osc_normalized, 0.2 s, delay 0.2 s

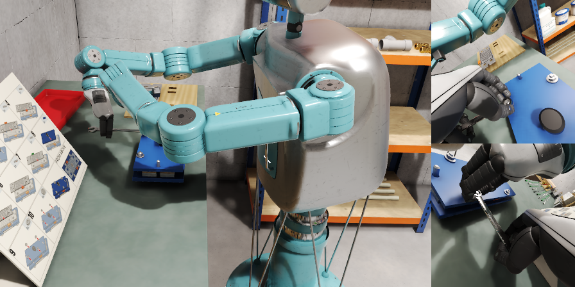R 586 -106 41, -1 0 -100, -23 97 0, 0, tips 18 39 106, 19 51 108, 7 44 68. L 477 -92 72, -20 1 -98, 7 100 0, 15, tips 15 -33 124, 24 -63 125, 6 -63 125. Base. Camera 466 1002 635, -15 -86 -49, -99 15 5

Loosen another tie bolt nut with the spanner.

[0.001, -0.001, 0.049, 0.000, 0.000, 0.000, 1.00, 0.000, 0.000, 0.000, 0.000, 0.000, 0.000, 0.000, 0.000, 0.000, -0.002, -0.002, 0.038, 0.000, 0.000, 0.000, 0.73, 0.000, 0.009, 0.003, 0.001, -0.007, -0.005, 0.000, 0.000, 0.000, 0.000, 0.000, 0.000]
